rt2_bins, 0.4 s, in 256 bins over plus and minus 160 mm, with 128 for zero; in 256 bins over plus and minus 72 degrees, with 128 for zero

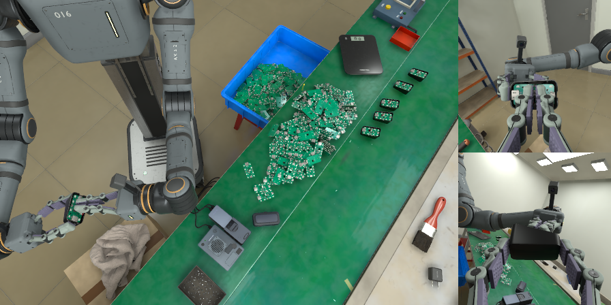R 561 -99 412, -18 95 24, 93 8 36, 66. L 555 -53 433, -11 -97 -20, -97 15 -19, 2. Camera 763 239 1135, -37 7 -93, 17 99 1

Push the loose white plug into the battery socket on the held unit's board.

0 128 128 128 128 128 128 120 128 128 129 130 128 128 255
